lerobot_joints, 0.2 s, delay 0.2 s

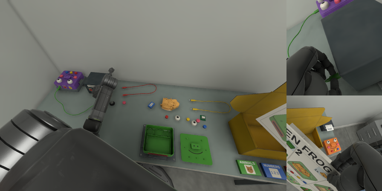R joints 161 67 -114 98 -79 115 -125, 318 -407 571, -19 12 -97, 84 -49 -23, 0, tips 16 41 124, 22 53 125, 4 51 124, -13 50 122, -27 51 108. L joints 6 17 18 97 -24 -100 93, 346 524 34, 18 8 -98, 41 -91 0, 0, tips 17 -36 106, 19 -56 108, 6 -45 64, -10 -43 56, -22 -42 51. Torso joints 378. Base. Head 30 52. Camera 55 36 664, 53 31 -79, 50 -87 0
{"right_j1.pos": 161.1, "right_j2.pos": 67.2, "right_j3.pos": -114.0, "right_j4.pos": 98.2, "right_j5.pos": -79.5, "right_j6.pos": 115.4, "right_j7.pos": -125.4, "right_grip.pos": 0, "right_thumb_x.pos": 15.5, "right_thumb_y.pos": 40.5, "right_thumb_z.pos": 123.8, "right_index_x.pos": 21.6, "right_index_y.pos": 53.1, "right_index_z.pos": 125.0, "right_middle_x.pos": 3.6, "right_middle_y.pos": 51.4, "right_middle_z.pos": 123.8, "right_ring_x.pos": -12.9, "right_ring_y.pos": 49.6, "right_ring_z.pos": 121.8, "right_little_x.pos": -27.5, "right_little_y.pos": 50.9, "right_little_z.pos": 108.4, "left_j1.pos": 5.7, "left_j2.pos": 16.6, "left_j3.pos": 18.1, "left_j4.pos": 97.0, "left_j5.pos": -24.2, "left_j6.pos": -99.7, "left_j7.pos": 92.7, "left_grip.pos": 0, "left_thumb_x.pos": 17.0, "left_thumb_y.pos": -36.1, "left_thumb_z.pos": 105.5, "left_index_x.pos": 18.8, "left_index_y.pos": -55.6, "left_index_z.pos": 107.6, "left_middle_x.pos": 6.4, "left_middle_y.pos": -45.2, "left_middle_z.pos": 63.5, "left_ring_x.pos": -9.8, "left_ring_y.pos": -42.7, "left_ring_z.pos": 56.4, "left_little_x.pos": -21.9, "left_little_y.pos": -42.0, "left_little_z.pos": 51.0, "t1.pos": 378.4, "forward.pos": 0.0, "left.pos": 0.0, "turn_left.pos": 0.0, "pan.pos": 30.0, "tilt.pos": 51.9}

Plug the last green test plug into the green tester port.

{"right_j1.pos": 161.0, "right_j2.pos": 67.0, "right_j3.pos": -114.0, "right_j4.pos": 97.9, "right_j5.pos": -79.4, "right_j6.pos": 115.4, "right_j7.pos": -125.5, "right_grip.pos": 0, "right_thumb_x.pos": 16.2, "right_thumb_y.pos": 69.7, "right_thumb_z.pos": 108.8, "right_index_x.pos": 19.0, "right_index_y.pos": 32.3, "right_index_z.pos": 114.1, "right_middle_x.pos": 4.7, "right_middle_y.pos": 42.5, "right_middle_z.pos": 118.9, "right_ring_x.pos": -12.2, "right_ring_y.pos": 46.1, "right_ring_z.pos": 120.2, "right_little_x.pos": -27.5, "right_little_y.pos": 50.9, "right_little_z.pos": 108.4, "left_j1.pos": 7.9, "left_j2.pos": 16.8, "left_j3.pos": 17.3, "left_j4.pos": 94.7, "left_j5.pos": -24.7, "left_j6.pos": -99.4, "left_j7.pos": 92.9, "left_grip.pos": 0, "left_thumb_x.pos": 21.6, "left_thumb_y.pos": -59.3, "left_thumb_z.pos": 89.8, "left_index_x.pos": 24.5, "left_index_y.pos": -32.5, "left_index_z.pos": 89.6, "left_middle_x.pos": 6.5, "left_middle_y.pos": -44.5, "left_middle_z.pos": 62.8, "left_ring_x.pos": -9.8, "left_ring_y.pos": -42.8, "left_ring_z.pos": 55.4, "left_little_x.pos": -21.3, "left_little_y.pos": -41.3, "left_little_z.pos": 51.1, "t1.pos": 378.5, "forward.pos": 0.0, "left.pos": 0.0, "turn_left.pos": 0.0, "pan.pos": 30.1, "tilt.pos": 52.0}
